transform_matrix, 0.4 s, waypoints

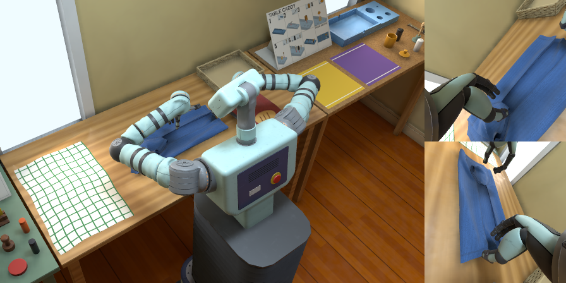R 448 -209 83, -9 -6 -99, 73 68 -11, 33, tips 12 17 104, 18 61 105, 3 62 105. L 476 20 118, -13 0 -99, -99 7 13, 32, tips 12 -17 104, 18 -61 106, 3 -61 105. Base. Camera -668 773 1491, 52 -44 -73, -60 -80 6
right matrix: -0.682 0.726 -0.086 0.448 0.731 0.679 -0.063 -0.209 0.013 -0.106 -0.994 0.083; gripper: 0.033; thumb: 0.012 0.017 0.104; index: 0.018 0.061 0.105; middle: 0.003 0.062 0.105
left matrix: -0.067 -0.989 -0.131 0.476 -0.998 0.067 0.001 0.020 0.007 0.131 -0.991 0.118; gripper: 0.032; thumb: 0.012 -0.017 0.104; index: 0.018 -0.061 0.106; middle: 0.003 -0.061 0.105
base: 0.000 0.000 0.000

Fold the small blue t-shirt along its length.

right matrix: -0.822 0.569 -0.030 0.438 0.570 0.821 -0.040 -0.210 0.002 -0.050 -0.999 0.083; gripper: 0.032; thumb: 0.013 0.017 0.105; index: 0.018 0.062 0.105
left matrix: -0.264 -0.961 -0.083 0.493 -0.965 0.263 0.024 0.010 -0.001 0.086 -0.996 0.122; gripper: 0.033; index: 0.018 -0.062 0.106
